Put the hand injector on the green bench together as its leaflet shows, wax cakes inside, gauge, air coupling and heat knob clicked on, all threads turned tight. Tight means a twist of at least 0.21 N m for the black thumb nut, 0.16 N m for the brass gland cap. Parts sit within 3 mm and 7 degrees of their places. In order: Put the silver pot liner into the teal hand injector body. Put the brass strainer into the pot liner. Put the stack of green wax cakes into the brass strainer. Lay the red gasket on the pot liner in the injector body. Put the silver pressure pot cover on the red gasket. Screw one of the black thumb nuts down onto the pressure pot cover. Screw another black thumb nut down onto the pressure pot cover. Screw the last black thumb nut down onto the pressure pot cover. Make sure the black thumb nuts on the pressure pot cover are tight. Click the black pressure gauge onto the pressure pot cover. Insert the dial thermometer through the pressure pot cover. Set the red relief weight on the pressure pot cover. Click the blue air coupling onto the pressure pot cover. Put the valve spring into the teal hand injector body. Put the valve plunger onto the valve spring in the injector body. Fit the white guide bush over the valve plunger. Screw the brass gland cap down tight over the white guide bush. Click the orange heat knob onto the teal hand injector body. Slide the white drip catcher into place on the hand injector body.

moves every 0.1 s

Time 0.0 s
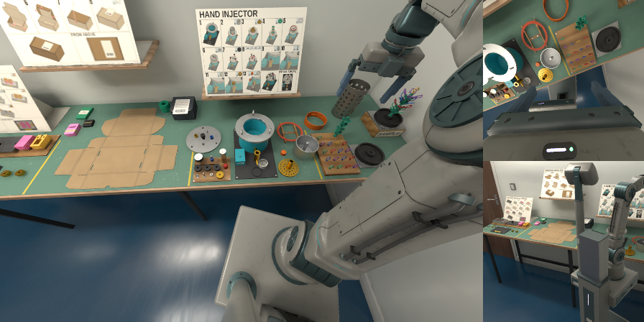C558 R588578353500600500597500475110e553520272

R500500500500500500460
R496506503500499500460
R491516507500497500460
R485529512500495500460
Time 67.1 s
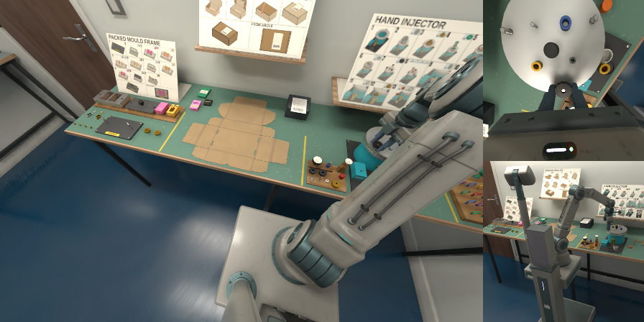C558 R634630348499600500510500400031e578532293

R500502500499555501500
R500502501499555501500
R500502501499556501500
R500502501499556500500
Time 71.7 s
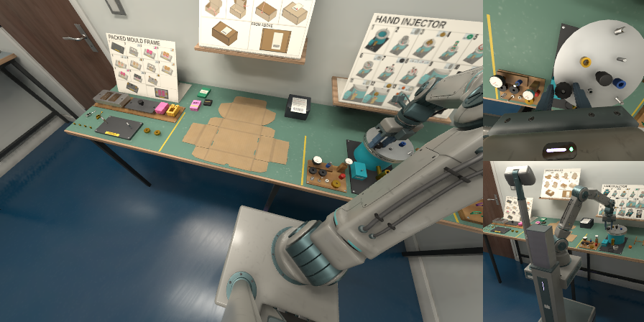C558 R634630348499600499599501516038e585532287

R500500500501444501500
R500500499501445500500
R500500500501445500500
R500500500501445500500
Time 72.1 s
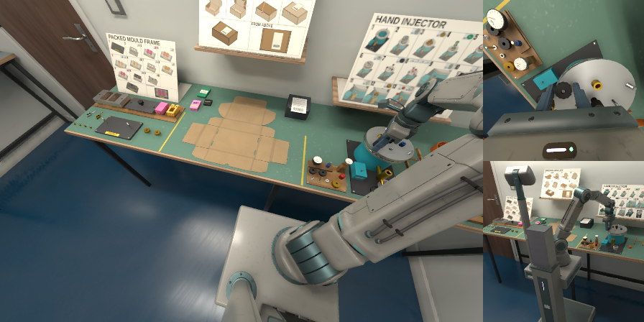C558 R634630348498600500555501583038e590533284

R500500500501445500500e512503489
R500500500501445499500
R500500499501445499500
R500500500501445500500
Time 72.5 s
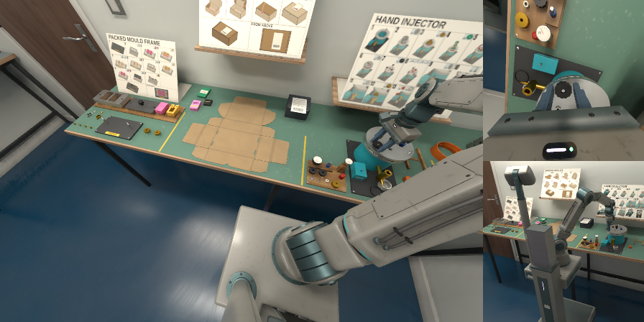C558 R634631348499600500478500597038e594535279

R500500500500445500500
R500500500500446500500e516508488
R500500500501463500500
R501500499501485500500
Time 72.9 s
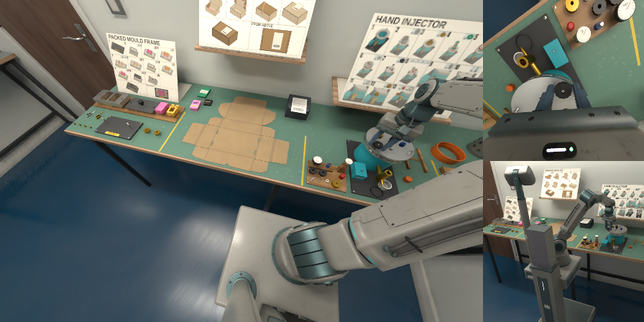C558 R634631348499600500419499559038e600537275

hold
R499500501500500500485
hold
hold
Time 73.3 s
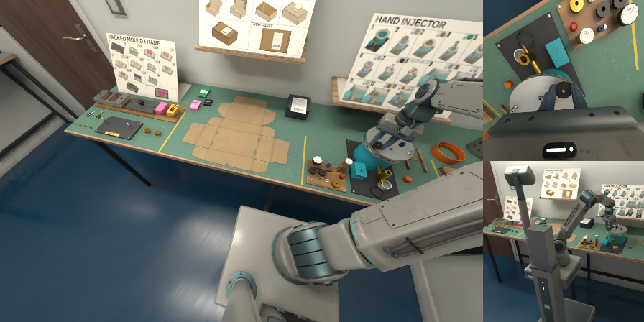C558 R634630348499600500418499557029e600537275

hold
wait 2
R500500500499523500500
R500500500499546500500
R500500500499555500500
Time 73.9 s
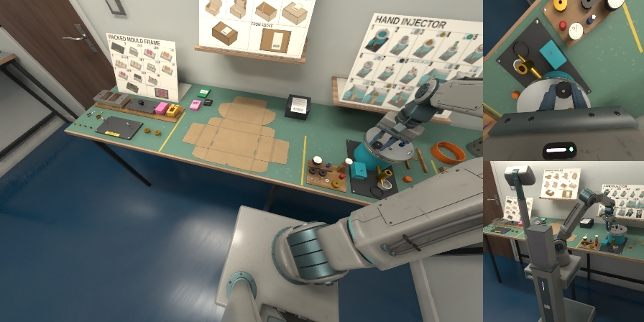C558 R634630348499600500440499580029e598536277

R500500500499555500500
R500500500499555500500
R500500500499555501500
R500500500498555501500
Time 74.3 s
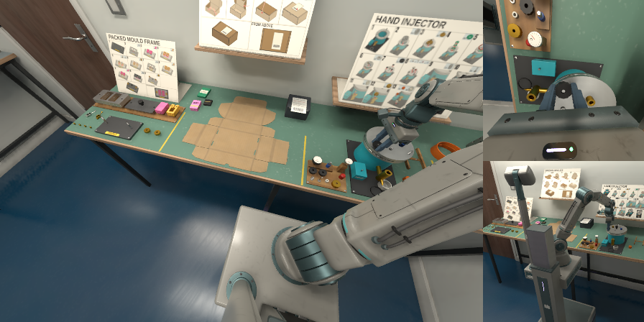C558 R634631348499600501517500599029e592534281

R500500500498555501500
R500500500498555501500
R500500500499555501500
R500500500499555501500e494499507
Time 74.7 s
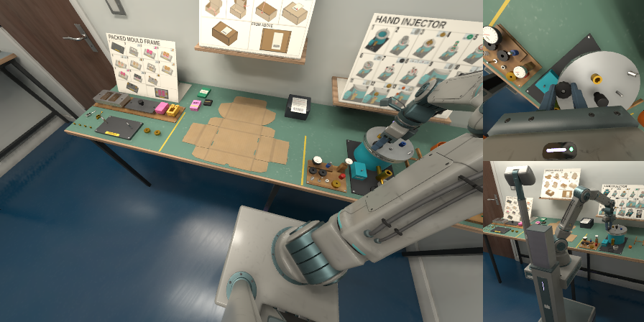C558 R634631348499600500583501556029e588532285

R500500500498556501500
R500500500499556501500
R500500501499555501500
R500500501499555501500
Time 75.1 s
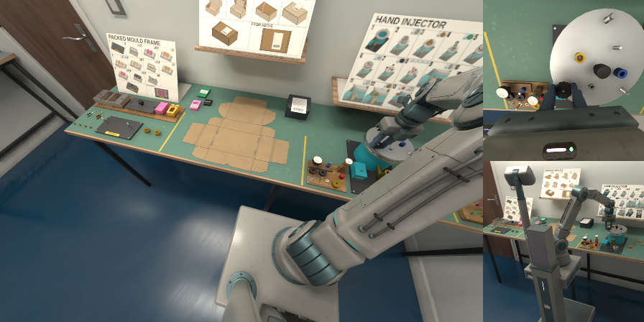C558 R634631348499600500597501477029e584532288

R500500501499555501500
R500500501499555500500
R500500501499556500500
R500500501499556500500
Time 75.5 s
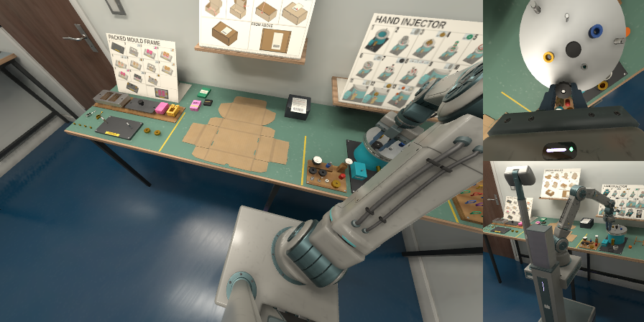C558 R634631348499600500550500413029e581532292

R500501501499555500500
R500501500499555500500
R500501500499555501500
R500501500499555501500
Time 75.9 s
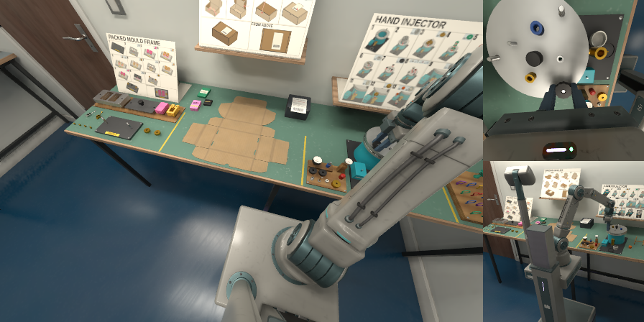C558 R634631348499600500471500404029e577532295

R500501501499555501500e495502507
R500501501498555501500
R500501501498556501500
R500501501499556501500
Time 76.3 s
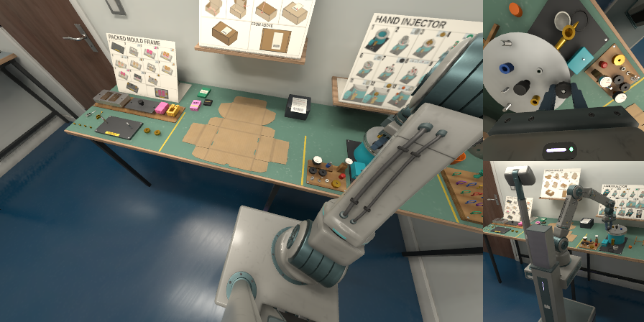C558 R634631348499600500411499455029e574532298

R500501501499555500500
R500501501499555500500
R500501501499555501500
R500501501499555501500
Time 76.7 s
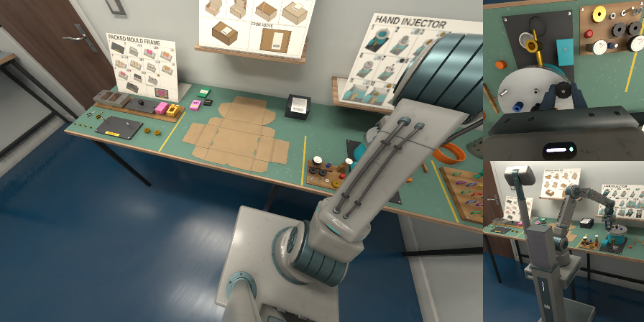C558 R634631348499600500406499534029e570533302

R500501501499552501500
R500501501499533500500
hold
hold
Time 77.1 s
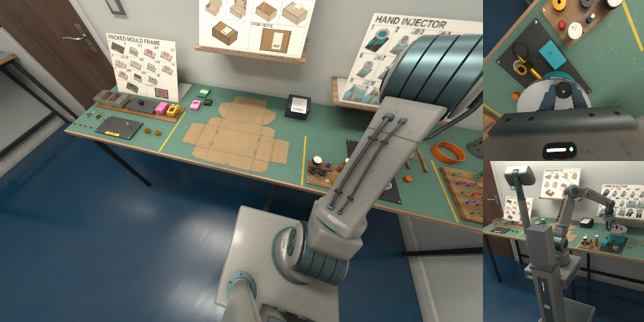C558 R634631348499600500434499575029e568534305

R500501501500500500500
hold
R500501501500500500510
R500501501500499500509
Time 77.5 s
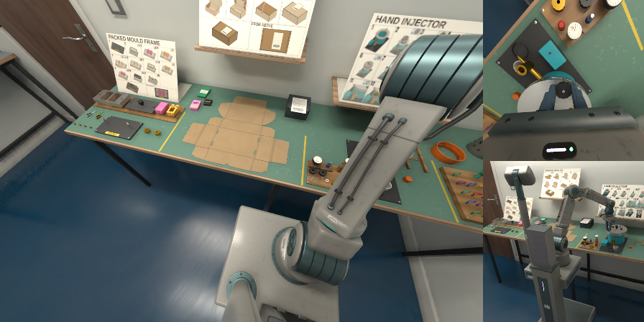C558 R634631348499600500434499576037e568534305

hold
hold
R500500499500496500500
R500500500500477500500
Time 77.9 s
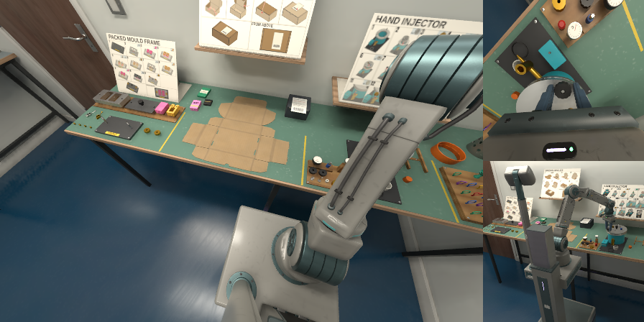C558 R634631348499600500432499574038e568534305

R500500500500457500500
R500499499501447500500
R500499499501445500500e511495487
R500500500501445500500
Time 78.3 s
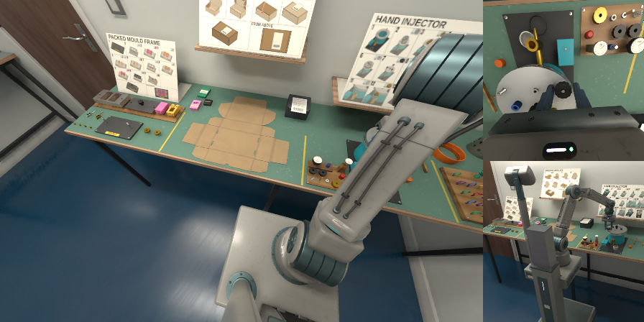C558 R634631348499600500401499512038e571533301

R500500500501445500500
R500500500501444500500
R500499500501444500500
R500500500501445500500
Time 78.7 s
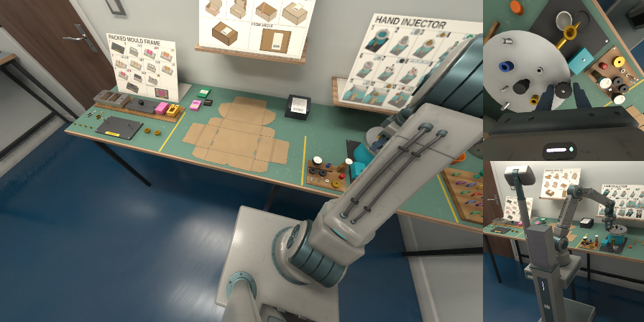C558 R634631348499600500424499435038e575532297

R500500500501445500500
R500500500501445500500
R500500500500445500500
R500500500500445500500
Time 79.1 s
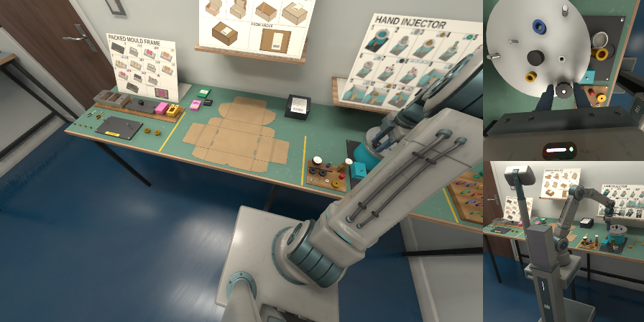C558 R634631348499600500494500400038e578532294

R500500500501444500500
R500500499501444500500
R500500499501445500500
R500500500501445500500e510501490
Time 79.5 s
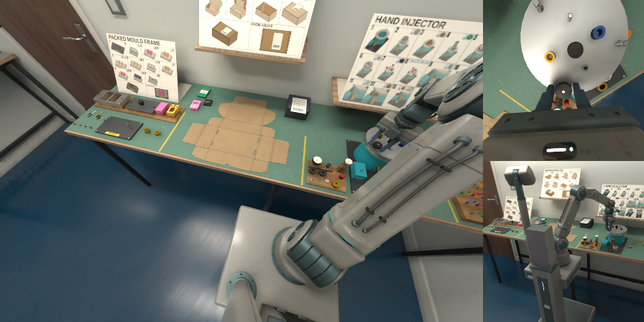C558 R634631348498600500569501428038e582532291

R500500500501445500500
R500500500501445500500
R500500500501445500500
R500500500501444499500
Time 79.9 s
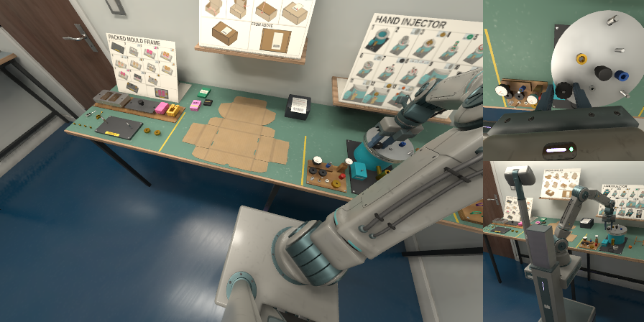C558 R634631348498600500600502501038e586532287

R500500500501444499500
R500500500500445500500
R500500500500445500500
R500499500501445500500e512503489
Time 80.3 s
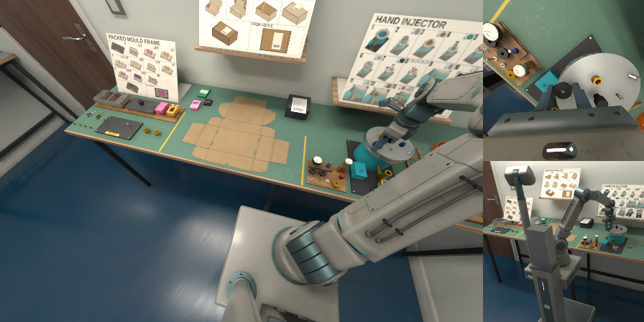C558 R634631348499600499568501574038e589533284

R500499500501445500500
R501500500501445500500
R500501500501445500500
R500500499501444500500
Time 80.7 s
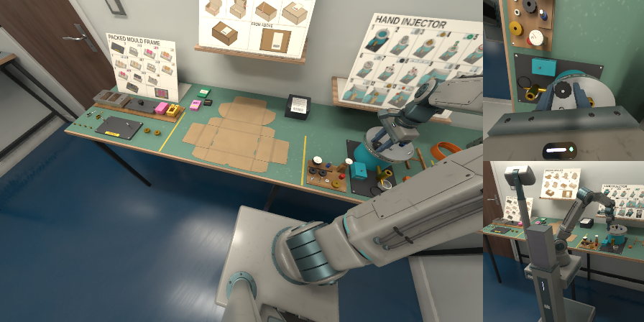C558 R634631348499600500493500600038e595535279

R500500499501444500500
R500500500501445500500
R500500500501449500500e517508488
R500500500500468500500
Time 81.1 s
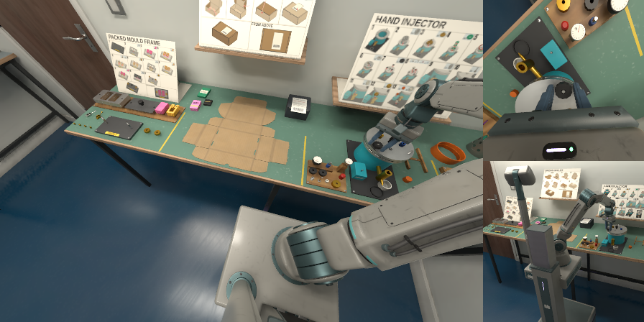C558 R634631348498600500423499564038e601537275

R501500500500488500500
hold
R500500500500500500485
hold
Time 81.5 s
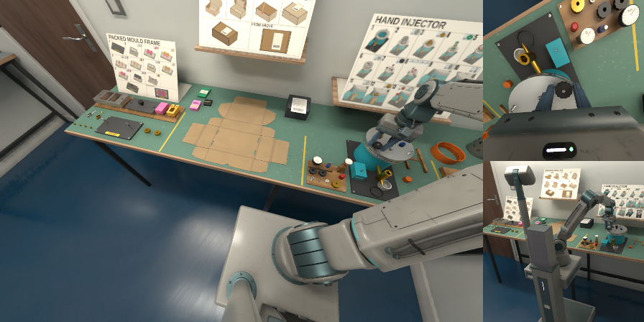C558 R634631348498600499417499555036e602538274

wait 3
R500500500500500500492
hold
hold
R500500500500523500500
R500500500500546500500
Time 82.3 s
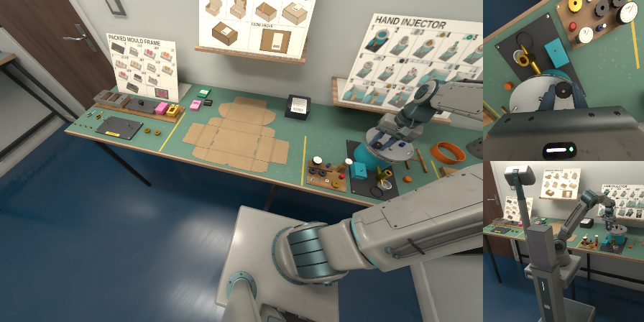C558 R634631348498600500424499565031e601538275

R500500500499555500500
R500500500499555500500
R500500500499555500500
R500500500499555500500
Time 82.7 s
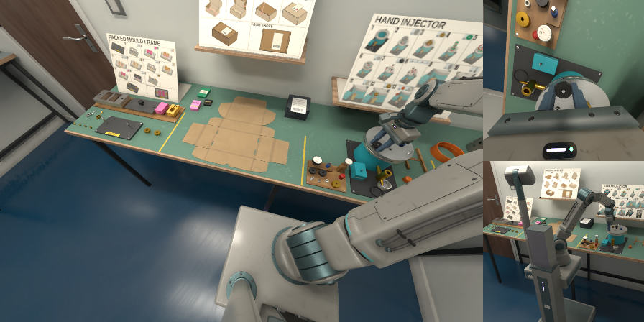C558 R634631348498600500495500600031e595535279

R500500500498555500500
R500500500498555500500e491498508
R500500500499556500500
R500500500499556500500
